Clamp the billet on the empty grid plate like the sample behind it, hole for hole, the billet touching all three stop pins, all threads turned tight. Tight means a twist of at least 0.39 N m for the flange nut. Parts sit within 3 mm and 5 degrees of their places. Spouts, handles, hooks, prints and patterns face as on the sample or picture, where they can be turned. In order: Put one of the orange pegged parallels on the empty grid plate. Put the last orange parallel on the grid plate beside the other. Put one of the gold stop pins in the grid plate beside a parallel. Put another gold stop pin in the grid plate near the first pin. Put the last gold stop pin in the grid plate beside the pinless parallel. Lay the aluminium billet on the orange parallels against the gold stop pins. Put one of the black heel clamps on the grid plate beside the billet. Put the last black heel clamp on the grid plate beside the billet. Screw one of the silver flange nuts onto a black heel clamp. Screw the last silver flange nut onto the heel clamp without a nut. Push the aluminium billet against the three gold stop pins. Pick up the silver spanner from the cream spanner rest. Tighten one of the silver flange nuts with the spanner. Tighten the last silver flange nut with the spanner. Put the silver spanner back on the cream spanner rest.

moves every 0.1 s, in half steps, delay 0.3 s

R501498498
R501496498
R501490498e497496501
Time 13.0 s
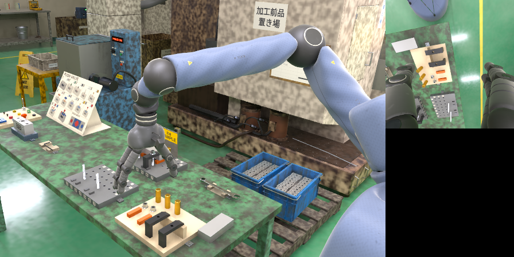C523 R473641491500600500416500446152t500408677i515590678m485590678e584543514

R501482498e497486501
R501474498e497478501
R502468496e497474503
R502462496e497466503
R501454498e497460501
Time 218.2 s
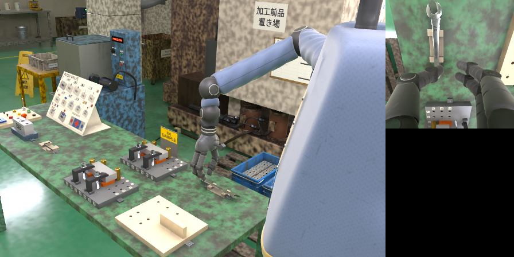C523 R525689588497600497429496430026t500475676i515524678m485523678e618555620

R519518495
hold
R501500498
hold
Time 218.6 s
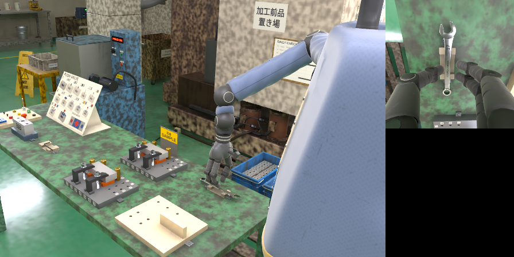C523 R537696587496600497428495431026t500475676i515524678m485523678e631559618

hold
R502496496
hold
hold
hold
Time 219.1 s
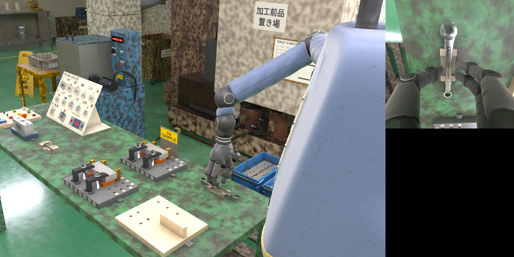C523 R538697587497600497428495431026t500475676i515524678m485523678e631559618

hold
R503496499
R506496500 B500500502
R514498502500502500500 B500500505
R520498504500504500500 B500500508
R526496504500504500500 B500500511
R532496506500506500500 B500500514
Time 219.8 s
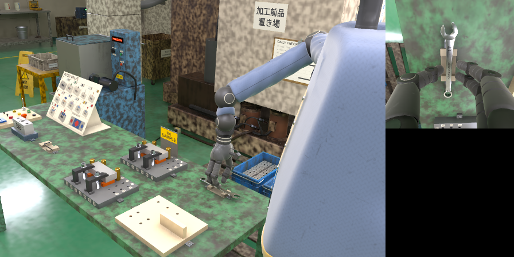C523 R538697587497600497428495431026t500475676i515524678m485523678e632559618

R539498509500508500500 B500500516
R545498512500508500500 B500500518
R549496513500508500500 B500500520
R553496513500508500500 B500500521
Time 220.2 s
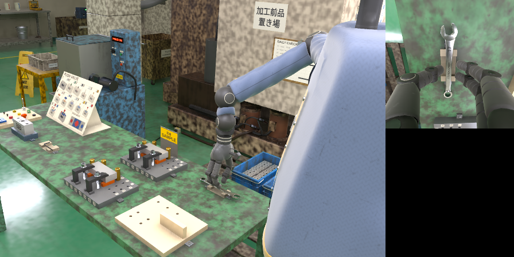C523 R538697587497600497428495431026t500475676i515524678m485523678e632559617

R555498514501508498500 B500500522
R559498513501510498500 B500500523
R559498513500510500500 B500500524
R559496513500510500500 B500500525
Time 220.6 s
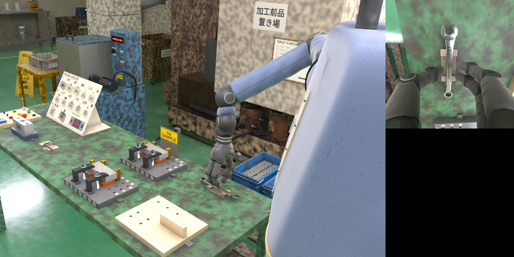C523 R538697587496600496428495431026t500475676i515524678m485523678e633560617

R557496514500510500500e570504477 B500500524
R555496514500510500500e568508476 B500500523
R553498513500508500500 B500500522
R549498511500508500500 B500500520
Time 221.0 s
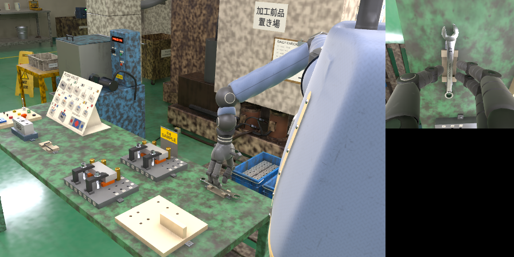C523 R539697587497600496428495431026t500475676i515524678m485523678e634560616

R545498512501508498500 B500500518
R539496509501506498500 B500500516
R534496507500506500500 B500500514
R527498507 B500500512
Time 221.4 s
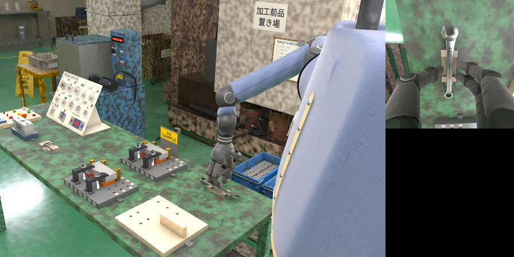C523 R539697587497600496428495431026t500475676i515524678m485523678e635561614

R522498505 B500500509
R514498502502502501500 B500500506
hold
hold
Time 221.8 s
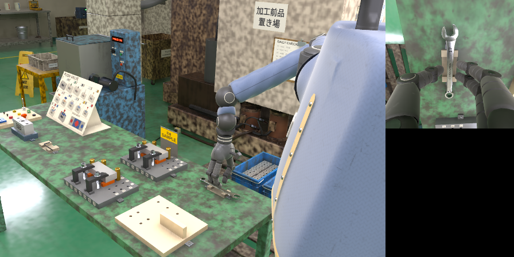C523 R539697587497600496428495431026t500475676i515524678m485523678e635561613

R501496498
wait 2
R498506499
R494514500499498502500
R494522500
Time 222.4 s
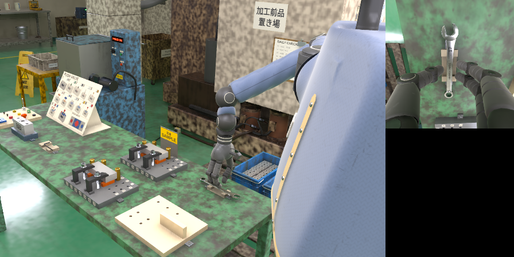C523 R538697587496600497428495431026t500475676i515524678m485523678e635561613

R498524499
R503520499500500500500
R503514497
hold
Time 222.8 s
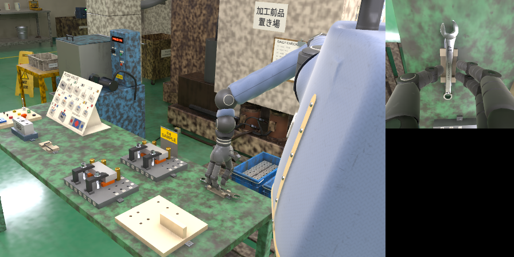C523 R537700587496600496428495431026t500475676i515524678m485523678e633560613

hold
R501496498
Rt500504500i500496500m500495500
hold
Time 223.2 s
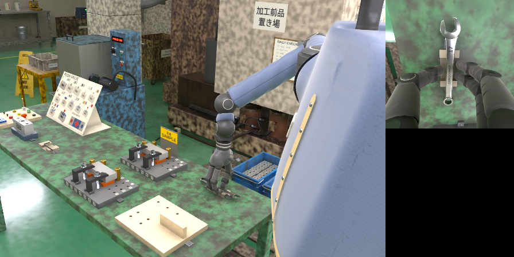C523 R538704587496600496428495431026t500475676i515524678m485523678e630560614

Rt500504500i500496500m500495500
Rt500504500i500496500m500495500
Rt500504500i500496500m500495500
Rt500499500i500496500m500499500
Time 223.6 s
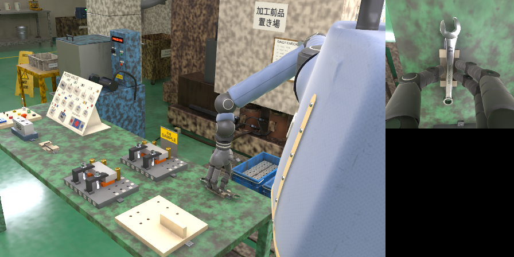C523 R537704587496600496428495431019t500479676i515521678m485520678e630560614

Rt500501500i500499500m500498499
Rt500507498i500496499m500494498
Rt500514495i500493497m500490496
Rt500516493i500489495m500487495
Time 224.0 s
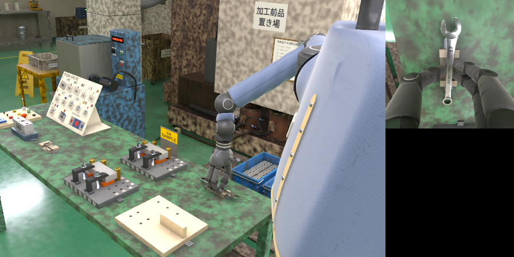C523 R537704587496600496428495430015t500479677i515517678m485517679e630560614

hold
Rt500515494i500489496m500487495
hold
hold
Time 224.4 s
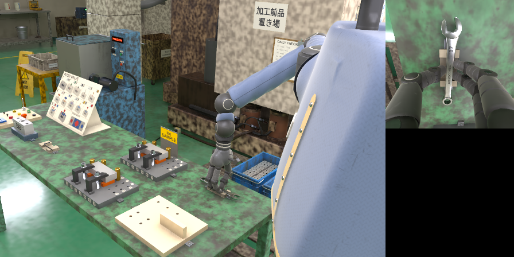C523 R537704587496600496428495431012t500482676i515517678m485516678e630560614

R501492498
R501488498
R501482498
R500478496500498500500
R486474492500494500500
R472470489500488500500
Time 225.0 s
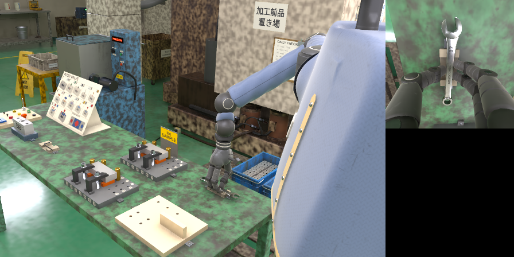C523 R537703588496600496428495431012t500482676i515517678m485516678e631560614

R461472489500478500500
R458478487500466500500
R456482486500462500500
R458484485500462500500
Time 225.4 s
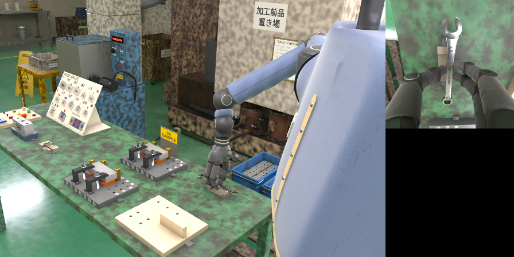C523 R534698586496600496431494427012t500482676i515517678m485516678e630560614

R458484485500462500500
R457482485500460500500
R457484485500460500500
R456484486500460500500
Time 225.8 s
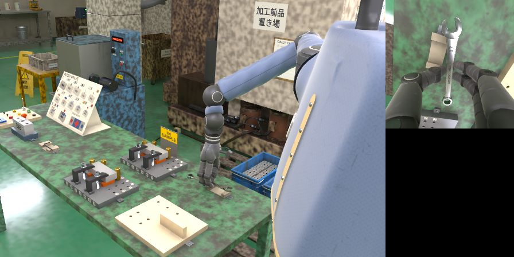C523 R526695584497600495452494413012t500482676i515517678m485516678e620560617

R456486486500462500500
R456486486500462500500
R457486485500462500500
R457484485500460500500
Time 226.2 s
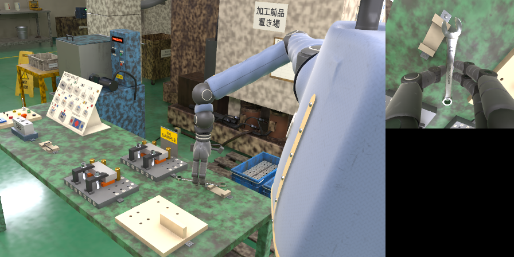C523 R516693581499600495479495402012t500482676i515517678m485516678e609559619

R457486485500460500500
R457488485500462500500
R456488486500462500500e443494503
R454486486499460502500e446492500
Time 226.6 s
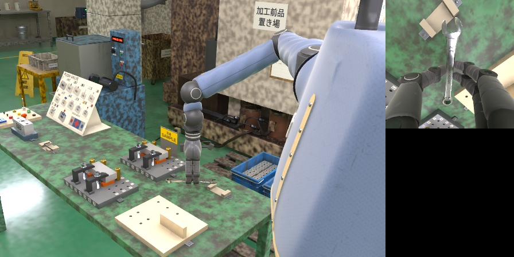C523 R507691579501600495507494400012t500482676i515517678m485516678e597559620

R454486486499462502500e451494499
R459488483500462500500e449496499
R457488485500462500500e445496497
R457488485500460500500e448494496
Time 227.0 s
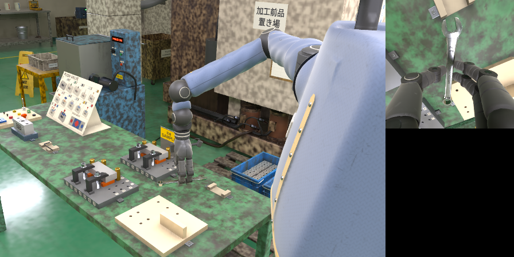C523 R497689576502600495535494407012t500482676i515517678m485516678e585558621

R457488485502460501500
R456488486502462501500
R457488485500462500500
R457488485500460500500
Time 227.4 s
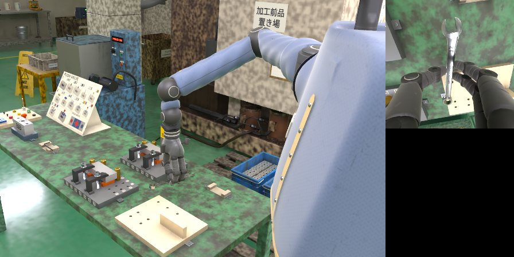C523 R488687573503600495560494420012t500482676i515517678m485516678e574557620

R455488484499460502500
R455488484499462502500i500488495
R457490485500462500500e446488489
R456490486500462500500
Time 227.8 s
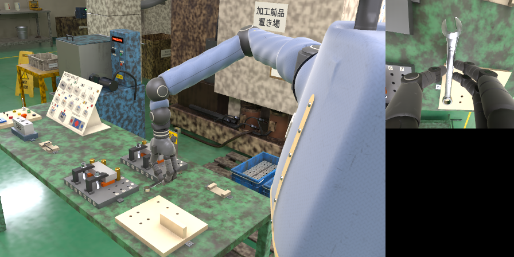C523 R479685571505600497580494440012t500482676i515517678m485516678e563556618

R455488484500460500500
R457488485500460500500
R457490485501460503500
R457490485501462503500
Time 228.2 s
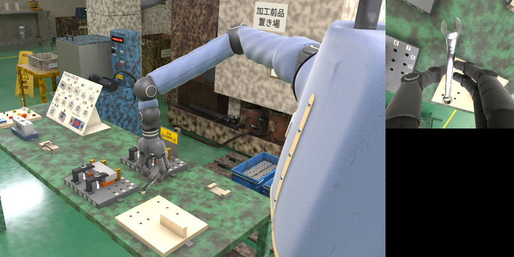C523 R469684568505600498593494465012t500482676i515517677m485516678e552554616

R456490486500462500500
R455490484500462500500e451492482
R457492485500462500500e450488480
R457492485500460500500
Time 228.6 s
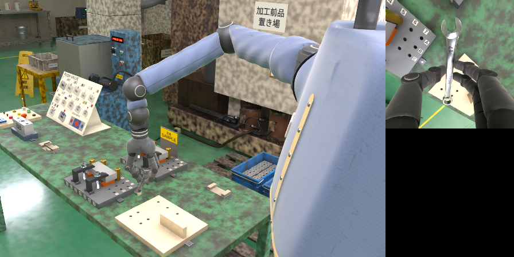C523 R460683565505600500600495493012t500482676i515517677m485516678e542553613

R455490484499460502500
R457492485501460503500
R456492486502462501500
R455494484500462500500
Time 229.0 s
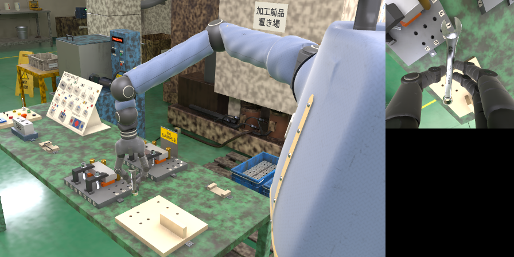C523 R450682562506600501598494521012t500482676i515517677m485516678e531551609

R453496483500464500500
R457500485499470502500
R464502488499482502500
R476506490
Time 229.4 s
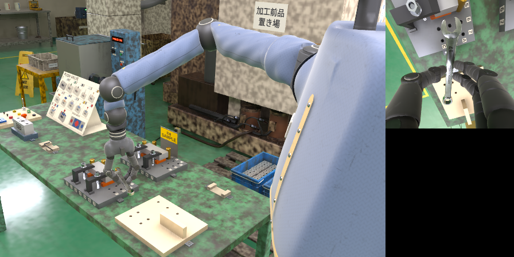C523 R440681559505600503588494547012t500482676i515517677m485516678e522549604

R487502495502498501500
hold
R502496496
hold
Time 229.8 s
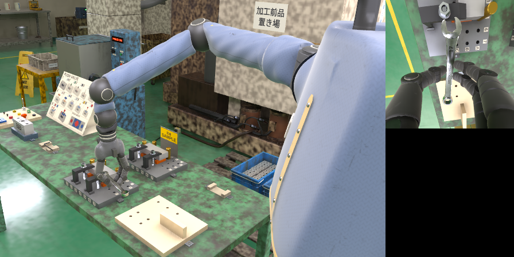C523 R432683557504600503580495560012t500482676i515517677m485516678e515550600

hold
hold
R498500499
R494502500e490500494
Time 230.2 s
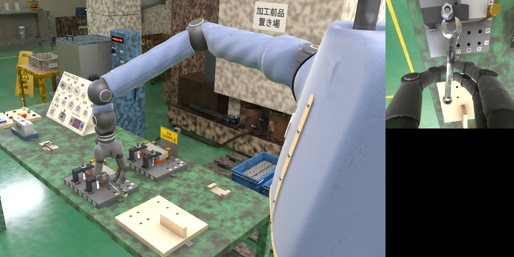C523 R432683557504600503580495560012t500482676i515517677m485516678e514550600

R490500503
R486496507
R485494509
R488496508
R487496510
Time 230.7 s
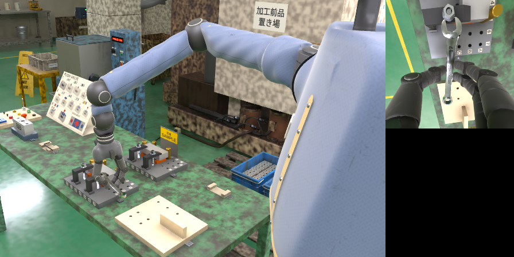C523 R430684557504600503580494560012t500482676i515517677m485516678e513550599

R484494513499502502500
R479494509501510503500
R477496504502518501500
R473496498502526501500
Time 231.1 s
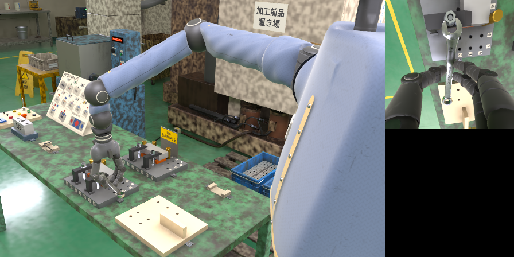C523 R429684558505600503580494560012t500482676i515517678m485516678e512550598

R469494496502534501500
R467494497504538502500
R468494500504538502500
R469494502504536502500
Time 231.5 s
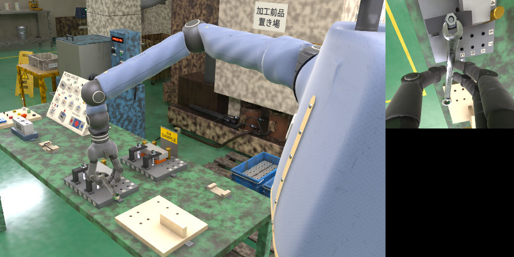C523 R426684557505600502586494551012t500482676i515518678m485516678e510551597

R470494505501536503500
R469494507501538503500
R470496510504538502500e478506485
R469496511504536502500
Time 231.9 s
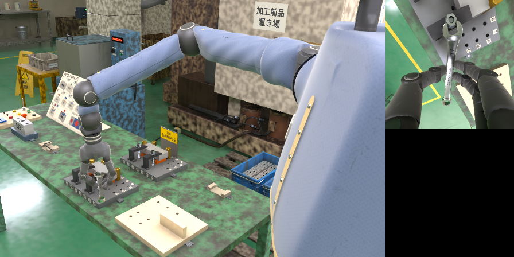C523 R420684554506600501596494527012t500482676i515518678m485516678e505554594

R471496512502536501500
R474496515502538501500
R475496518503538499500
R477496521504538500500
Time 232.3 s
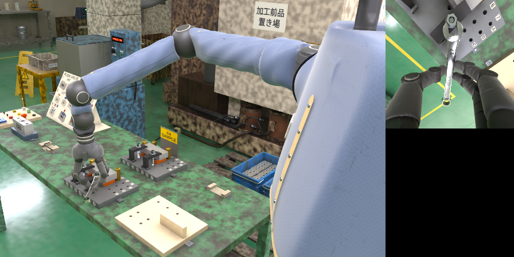C523 R413684553505600499600495501012t500482676i515518678m485516678e502555591

R478496521504536500500
R485496520502528501500
R492496519502518501500
R502496516503510499500
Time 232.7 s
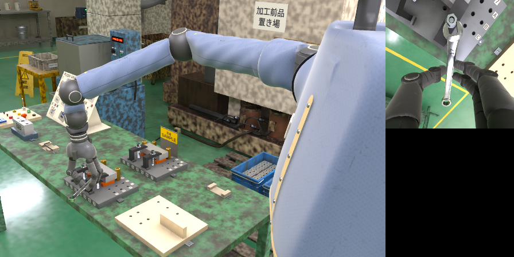C523 R407684554505600497597494475012t500482676i515518678m485516678e499558589

hold
hold
R507498514
R507498514502502501500
